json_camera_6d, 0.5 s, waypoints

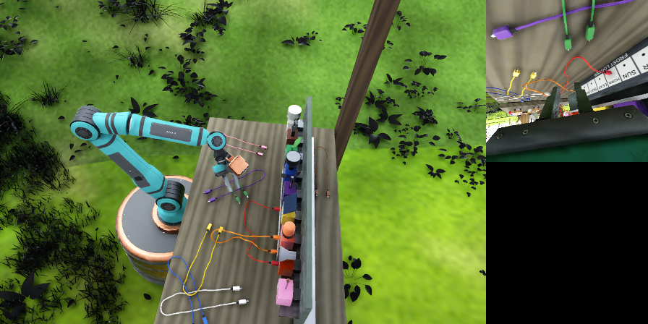R -42 114 1534, 33 93 16, 87 -37 32, 28. Base. Camera 2198, 2 -64 -77
{"arm": {"position": [-0.042, 0.114, 1.534], "rotation": [-0.354, -0.034, 0.934, 0.874, -0.367, 0.318], "gripper": 0.028}, "base": [0.000, 0.000, 0.000]}

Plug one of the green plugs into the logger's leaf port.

{"arm": {"position": [-0.027, 0.145, 1.601], "rotation": [-0.170, 0.125, 0.978, 0.957, -0.216, 0.194], "gripper": 0.028}, "base": [0.000, 0.000, 0.000]}
